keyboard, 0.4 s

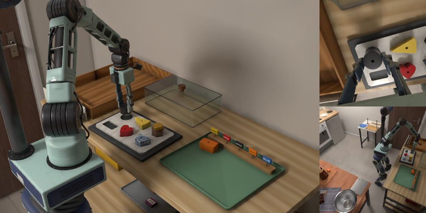R -195 864 1555, 0 100 0, 69 0 -72, 53. Base. Camera 947, -2 49 87, 100 5 0

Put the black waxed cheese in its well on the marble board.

> d1 f24 x3
